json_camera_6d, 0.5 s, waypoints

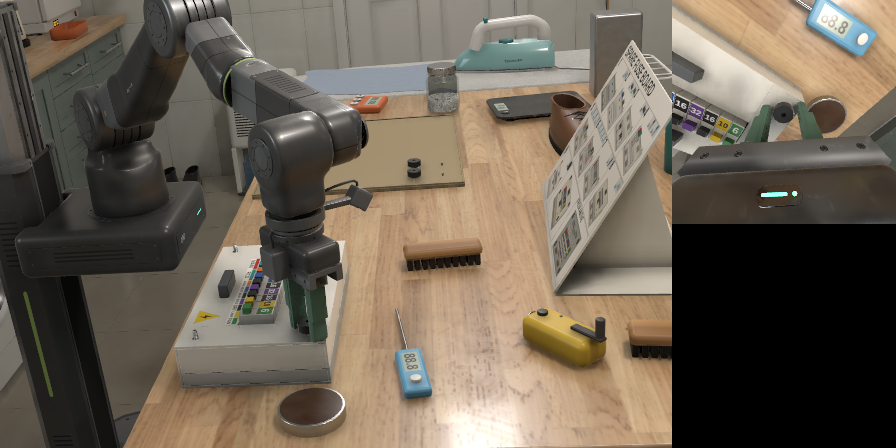R -34 122 1090, 9 92 38, 56 27 -79, 35. Base. Camera 1460, -10 -92 -38
{"arm": {"position": [-0.034, 0.122, 1.090], "rotation": [0.826, -0.286, 0.485, 0.555, 0.273, -0.785], "gripper": 0.035}, "base": [0.000, 0.000, 0.000]}

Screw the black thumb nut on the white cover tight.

{"arm": {"position": [-0.034, 0.122, 1.089], "rotation": [-0.067, -0.376, 0.924, 0.993, -0.113, 0.026], "gripper": 0.035}, "base": [0.000, 0.000, 0.000]}
